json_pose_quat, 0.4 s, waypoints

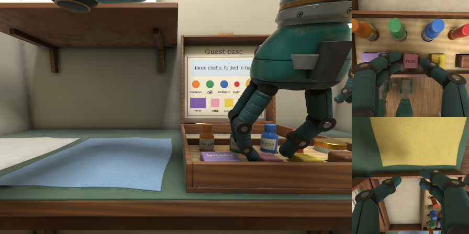R 513 -359 128, 1 -1 -100, -100 0 -1, 32, tips 0 -25 146, 12 24 147, -12 24 147. L 379 -133 52, 34 -2 -94, -6 -100 0, 34, tips 0 26 146, 12 -25 147, -12 -25 147. Base. Head 0 7. Camera 182 0 119, 99 0 -12, 0 -100 0
{"right": {"position": [0.513, -0.359, 0.128], "rotation": [0.000, 0.709, -0.706, 0.005], "gripper": 0.032, "thumb": [0.000, -0.025, 0.146], "index": [0.012, 0.024, 0.147], "middle": [-0.012, 0.024, 0.147]}, "left": {"position": [0.379, -0.133, 0.052], "rotation": [0.005, 0.985, -0.029, 0.171], "gripper": 0.034, "thumb": [0.000, 0.026, 0.146], "index": [0.012, -0.025, 0.147], "middle": [-0.012, -0.025, 0.147]}, "base": [0.000, 0.000, 0.000], "head": [-0.001, 0.119]}

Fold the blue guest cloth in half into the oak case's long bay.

{"right": {"position": [0.512, -0.359, 0.128], "gripper": 0.031, "index": [0.012, 0.023, 0.147]}, "left": {"position": [0.378, -0.119, 0.089], "rotation": [-0.001, 0.987, 0.005, 0.163], "thumb": [0.000, 0.025, 0.145]}, "head": [-0.002, 0.120]}
